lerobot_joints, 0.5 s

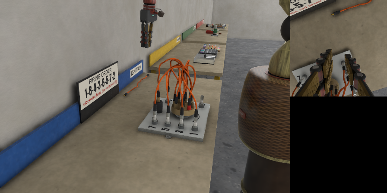R joints 34 21 39 54 0 62 5, 622 -390 348, 5 -3 -100, -62 -78 -1, 27. Torso joints 394. Base. Camera 669 968 572, -3 -93 -37, -100 3 1
{"j1.pos": 33.5, "j2.pos": 20.7, "j3.pos": 39.1, "j4.pos": 54.5, "j5.pos": 0.2, "j6.pos": 62.0, "j7.pos": 4.8, "grip.pos": 20, "t1.pos": 393.6, "forward.pos": 0.0, "left.pos": 0.0, "turn_left.pos": 0.0}

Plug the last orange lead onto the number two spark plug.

{"j1.pos": 35.0, "j2.pos": 44.7, "j3.pos": 31.0, "j4.pos": 39.0, "j5.pos": 2.0, "j6.pos": 66.3, "j7.pos": 35.8, "grip.pos": 20, "t1.pos": 393.6, "forward.pos": 0.1, "left.pos": 0.0, "turn_left.pos": 0.0}
